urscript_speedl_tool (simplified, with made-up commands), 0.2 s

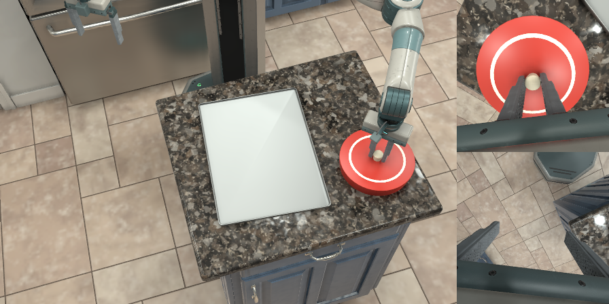R -479 1246 1243, 0 100 0, 94 0 -33, 128. L 371 1421 873, 0 100 0, -88 0 48, 29. Base. Camera 1481, -5 84 53, 100 6 0

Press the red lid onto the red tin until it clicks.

right: speedl(in_tool([0.000, 0.000, 0.000, 0.00, 0.00, 0.00]), a=5)
right: rq_move(0)
left: speedl(in_tool([-0.001, 0.002, 0.008, 0.00, 0.00, 0.00]), a=5)
left: rq_move(216)
set_base([0.000, 0.000, 0.00])
